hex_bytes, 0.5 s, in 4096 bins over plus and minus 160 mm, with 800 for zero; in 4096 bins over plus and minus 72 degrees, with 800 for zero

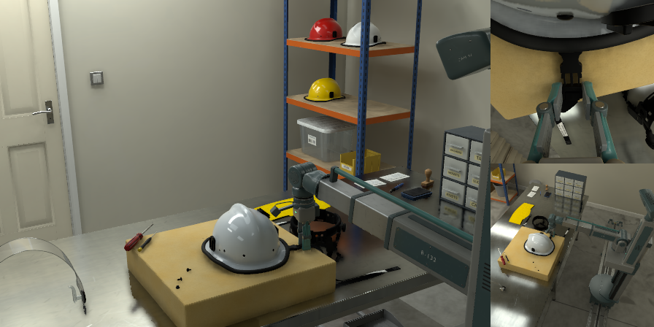R 173 818 1779, 3 100 1, -23 0 97, 26. Camera 937, -1 30 96, 100 2 0

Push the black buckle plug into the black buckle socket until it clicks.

81A8F48007F98006E8FFF
